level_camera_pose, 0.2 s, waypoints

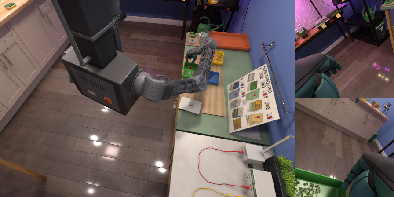R 318 895 999, 0 100 0, -85 0 53, 6, tips 15 32 124, 16 63 125, 6 43 75, -10 40 66. L -432 846 1196, 8 100 -1, -45 3 -89, 96, tips 15 24 117, 21 -116 117, 4 -118 119, -13 -118 115. Base. Camera 1775, -1 81 59, 100 2 0
R579724500500600500415500553006t500500500i500500500m500500500r500500500 L392711549508600499455503411096t500500500i500500500m500500500r500500500 B500500500

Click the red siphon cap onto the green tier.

R579728500500600500415500553006r500500501
